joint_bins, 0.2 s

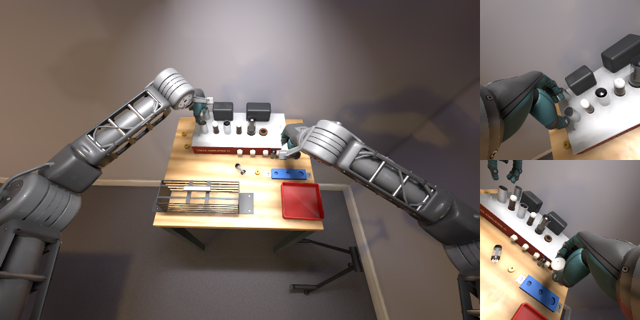R joints 61 44 -63 112 40 -80 53, 570 -146 145, 5 -2 -100, 99 11 5, 24, tips 15 29 123, 24 66 125, 6 68 125, -10 43 56. L joints 74 29 -70 75 48 -70 45, 712 149 146, 0 0 -100, -100 1 0, 40, tips 15 -19 124, 24 -74 126, 7 -74 126, -10 -40 66. Torso joints 401. Head 1 59. Camera 228 1 649, 51 1 -86, 2 -100 0

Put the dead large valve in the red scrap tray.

130 135 106 156 103 99 128 24 128 127 129 128 128 128 128 129 129 128 128 128 128 128 128 128 128 128 128 107 128 128 128 128 128 128 128 128 128 128 128 128 128 128 128
